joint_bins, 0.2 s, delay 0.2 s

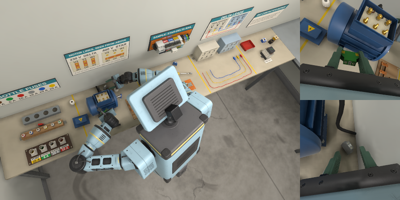R joints 87 18 -85 69 -113 33 -38, 655 7 63, 49 55 -68, 85 -13 50, 51. L joints 85 57 -77 137 -142 78 80, 457 194 161, 64 -13 -76, -6 -99 12, 41. Torso joints 464. Base. Camera -8 425 1560, 21 -36 -91, -66 -74 14

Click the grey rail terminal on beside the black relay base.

128 128 128 128 128 128 128 117 128 125 128 128 127 131 127 71 128 128 128 128
